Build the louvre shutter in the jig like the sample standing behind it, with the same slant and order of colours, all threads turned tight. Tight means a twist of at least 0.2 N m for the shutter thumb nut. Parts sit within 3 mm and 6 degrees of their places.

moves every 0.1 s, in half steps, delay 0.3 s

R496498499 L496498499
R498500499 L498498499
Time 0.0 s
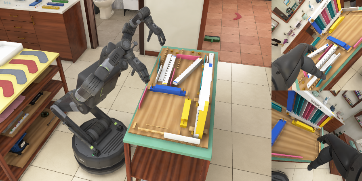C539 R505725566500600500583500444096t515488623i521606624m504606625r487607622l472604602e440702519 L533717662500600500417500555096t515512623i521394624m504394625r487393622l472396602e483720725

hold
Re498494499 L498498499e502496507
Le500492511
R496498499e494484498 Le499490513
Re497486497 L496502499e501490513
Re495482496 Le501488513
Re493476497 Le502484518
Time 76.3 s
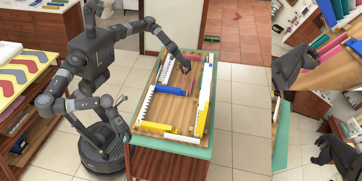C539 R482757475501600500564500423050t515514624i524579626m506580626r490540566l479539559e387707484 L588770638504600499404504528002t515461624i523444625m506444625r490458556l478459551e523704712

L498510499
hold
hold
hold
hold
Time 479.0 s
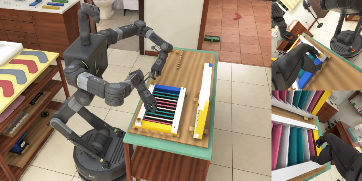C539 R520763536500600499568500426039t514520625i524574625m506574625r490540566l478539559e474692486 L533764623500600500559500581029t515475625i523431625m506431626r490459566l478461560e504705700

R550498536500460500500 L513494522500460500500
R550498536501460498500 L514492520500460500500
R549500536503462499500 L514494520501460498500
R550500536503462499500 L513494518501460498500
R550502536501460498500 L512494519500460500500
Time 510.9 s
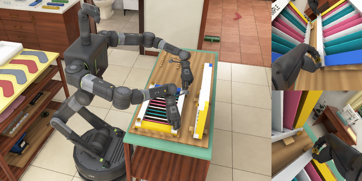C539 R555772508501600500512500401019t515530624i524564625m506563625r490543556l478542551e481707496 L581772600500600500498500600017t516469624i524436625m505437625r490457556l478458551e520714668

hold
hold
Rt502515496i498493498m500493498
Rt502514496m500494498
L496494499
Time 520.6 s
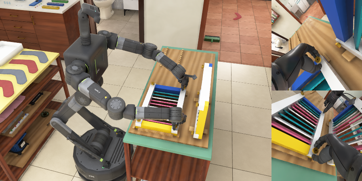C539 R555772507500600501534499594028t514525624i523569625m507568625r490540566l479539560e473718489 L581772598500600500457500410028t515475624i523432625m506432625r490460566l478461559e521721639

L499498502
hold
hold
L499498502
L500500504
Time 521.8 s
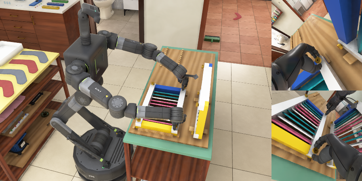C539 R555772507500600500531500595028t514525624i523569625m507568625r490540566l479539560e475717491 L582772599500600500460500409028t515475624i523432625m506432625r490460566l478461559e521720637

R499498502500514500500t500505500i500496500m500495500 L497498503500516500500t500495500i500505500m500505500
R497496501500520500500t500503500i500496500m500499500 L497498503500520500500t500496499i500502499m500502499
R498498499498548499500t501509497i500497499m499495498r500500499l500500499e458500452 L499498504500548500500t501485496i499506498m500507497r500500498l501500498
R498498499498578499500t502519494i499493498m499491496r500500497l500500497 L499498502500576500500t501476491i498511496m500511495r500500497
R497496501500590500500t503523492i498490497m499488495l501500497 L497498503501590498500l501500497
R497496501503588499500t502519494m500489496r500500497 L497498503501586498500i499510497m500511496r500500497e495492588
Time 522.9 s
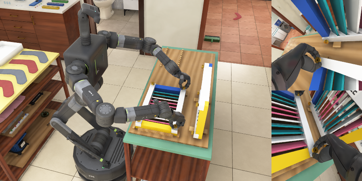C539 R555772507500600500589500546018t516531624i524565625m506563625r490540562l479539556e460716475 L581772599500600501407501464017t517469624i524437625m507436625r490460562l479461556e521719660

R499496502500590500500t501516495m500492497r500501497l500501498 L500498504500590500500t498485495m500508497l500499498e489476547
R500496500500594500500 L500498504500592500500t498486496i499506498m500507497l500499498
R500496500500590500500 L500498504498588499500t497487496i499505498r500499499
R500496500500584500500t502516495i498493498r500501499l500501499 L501498503498582499500l500499499
R500496500500582500500 L501496503500580500500r499499499
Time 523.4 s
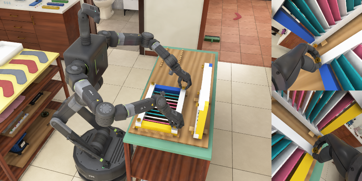C539 R555772507500600500597500477018t515531624i524564625m506563625r490541558l479540553e461715476 L581773599500600501406500534017t517470624i524438625m506436625r490459558l478459553e517716675

R500496500500582500500r499501499l500501499e551502558 L501496503500580500500t498486496i499506498m500508497r499499499
R500496500500582500500m500493497r499501499 L504496501500582500500t498485495i498507498r499499499
R501496498500582500500 L504496501498584499500t498484495m500509497r500499499
R499496497500586500500r500501500 L502496501498586499500
R499496497500588500500 L502498501500586500500t497484495
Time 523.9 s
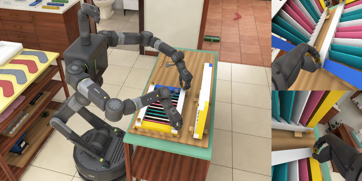C539 R555772507500600501557500418018t514530624i523564625m506563625r490542556l478541551e472718487 L581773599500600501451499587018t516470624i524437625m506436625r490458556l478458551e517716676

R498498499499572502500 L502496501500572500500
R498498499499538502500 L500496500500540500500
R498496499500512500500
hold
Lt496485495
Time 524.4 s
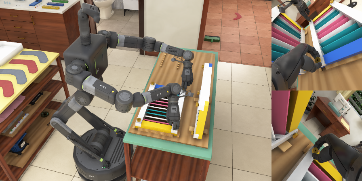C539 R555772508500600500491500400018t514530624i523564625m507563625r490543556l478542551e483719505 L581773600500600500519500598018t517469624i524437625m506436625r490457556l478458551e521718657

hold
Rt504516495
R498496495
L501496498
hold
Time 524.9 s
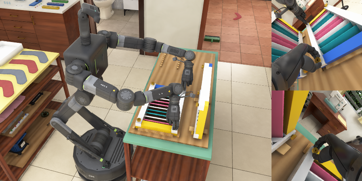C539 R555772508500600500486500401018t514530624i523564625m507563625r490543556l478542551e484719507 L581773600500600500525500597018t516469624i524437625m506436625r490457556l478458551e522717655

hold
R500494496500494500500t501509498i499497499m500497499 L501496498498494499500t498493498i500504499m500504498
R500494496500484500500t499500500i500500501m500499500e494494483 L501496498498482499500t499500500i500501500m500501500
R500496496500454500500t500499500i500501500m500501500 L502496501500450500500t500501500i500499500m500499500e490502567
R499496497500422500500t500499500i500502500m500502500 L500498500502420501500t500501500i499498500m500498500
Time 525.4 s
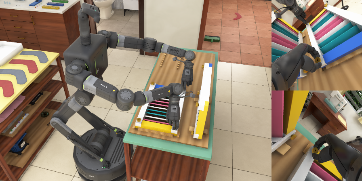C539 R555772508500600500487500401018t515530624i523564625m507563625r490543556l478542551e484719507 L581773600500600500524500597018t516469624i524437625m506436625r490457556l478458551e522717655

R496498499500408500500t500499500i500503500m500503500 L497496501500408500500t500501500i499498500m500497500
R494498500500412500500t500499499i500504500m500503500e451490426 L496496499498412499500t500503500i499498500m500497500
R494498498500418500500i500501500 L496496499498418499500
R496498499500418500500 L497498497498420499500
R498500499500420500500m500501500 L497498497498422499500m500499500r500500503l501502502
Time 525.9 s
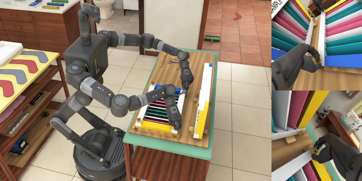C539 R556772507500600500537500407025t515525625i523566625m507565625r490543556l478542551e477719494 L582773600500600501472499596023t516472624i523433626m506433626r490457556l478458551e519717670

R497500501503422499500 L496498499497422501500t499501500r500501504l500501503
R497498501503420499500m500502500r500499501l500499501e458490458 L498496499498418499500r500502507l501502506
R497498501501414498500i500501500m500501500r500498502 L498496499500412500500i501499500r500501504
R497498501500408500500m500501500r500499504l501498505e470478472 L499496497500408500500r500500504l500500503
R496498499500410500500r500499503l500499504 L500498500500410500500r500500502l500500502
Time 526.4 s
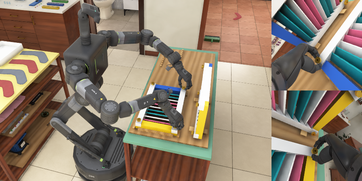C539 R556772507500600500588500452027t515525624i523567625m507567625r490543556l478542551e466717480 L581773599500600500418500557027t516474624i523432626m506431626r490458559l478460553e517714678

R499496497500416500500i500501500r500499506l501499503 L500498500500416500500r500500502
R498498499502422501500r500499505l500500502 L499498502500420500500r500500502
R500498500501420498500 L499498502500420500500r500500502l501500501
R499496502501420498500r500500502l500500502 L497498501500420500500r500501501
R497498501500418500500r500500502 L497500501500418500500r500501501
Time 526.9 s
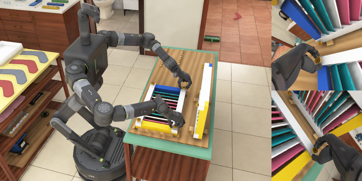C539 R555772507499600499597501523028t515525624i523568625m507568625r490540562l478540556e459713474 L582772599500600500401500488028t515475624i524431626m506431626r490459564l478461558e520716669

R497498503500416500500l501500502 L497498501499416502500
R499498504500414500500 L497498501501416503500e503500407
R499496504501416498500i501500500 L498498499502418501500
R499496504501442498500 L497498501501444498500
L497498501500474500500
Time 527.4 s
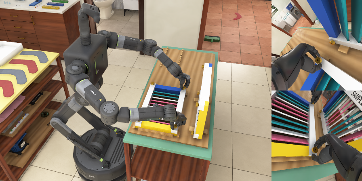C539 R555772506500600500560500580029t515525624i523569625m507568625r490540566l478540558e465718480 L582772599500600499432500426028t515475624i524431626m506431626r490460566l479461559e522719651

R496496500498494499500l500499501
hold
hold
L497498501
hold
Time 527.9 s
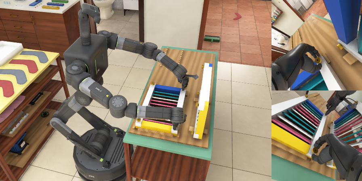C539 R556772507500600501531499595029t515525624i524569625m507568625r490540566l479539559e475717491 L582772599500600500460500408028t515475624i524431626m506431626r490460566l479461559e522719637

R499500504
hold
R496498505
hold
hold
R497498501
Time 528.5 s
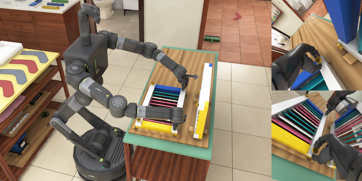C539 R556772507500600500531500595029t515525624i524569625m507568625r490540566l478539560e476717491 L581772599500600500459500409028t515475624i524431626m506431626r490460566l479461559e522719638

R497498501500502500500t500503501i499495500m500495500 L499498502500502500500t500495500i500506500m500506500
R497498503500508500500 L499498502500508500500
R497496503500514500500t500504500i500495500m500495500 L499498502500514500500i500506500m500506500
R497496501500516500500i500498500m500499500 L499498502500516500500i499502499m500502499
R498498499500530500500t500509498i499496499m499495498r500500499l501501499e476498472 L497498501500530500500t501488496i499506498m500505497r500500498l500500499
R499498497498560499500t501519494i499492497m499490496r500500497l501500497 L497498501500558500500t502479493i498509497m500509496r500500497l500500497
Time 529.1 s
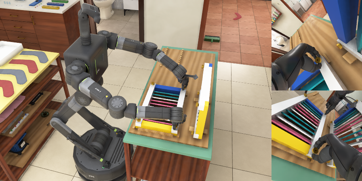C539 R555772507500600500534500594023t516527625i523565625m507565626r490540566l478539560e475717490 L582772599500600500456500410021t515472625i524436626m506436626r490460566l479461559e522719638

R498496499500584500500t502524492i498488496m499488495l501500497 L497496501498584499500t501480493e501494588
R497496501500590500500t502521492r500500497l501500497 L499496502498590499500i498510497m500509496r500500497
R499496502501586498500t502520493i498487496m500489495r500500497l501500497 L499496502500586500500r500500497l501499498
R499496502501580498500t502519494r500500497 L499496502501580498500t500482494i499510497l501499498e491490574
R499496502501578498500t502518494i498489497m500490496r500500497l500500498 L499496502498578499500i499509497m499508497r500500497l500499498
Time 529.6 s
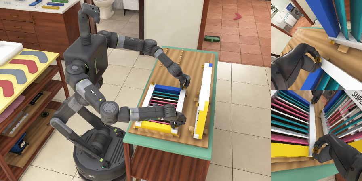C539 R555772507499600500572500570017t515532624i524564625m506563625r490540564l479539557e465717480 L581773599500600500421500438017t516470624i524437625m506437625r490460563l479460556e522719650

R499496502500578500500r500500497l500500498 L499496502498576499500t500483495l500500498
R500496500500578500500t503516495i498491497m499492497 L499496502500576500500t500484495r500499497l500500498
R500496500500582500500t503515495i498491497r500501498l500501498 L499496502500580500500i499508497l500499498e486488548
R500496500501588498500t503514496i498492498 L499496502500586500500i499508498m500507498r500499498l500499498e487476544
R500496500501592498500t502514496m500493498r500501498 L499496502498590499500t500485496r500499498
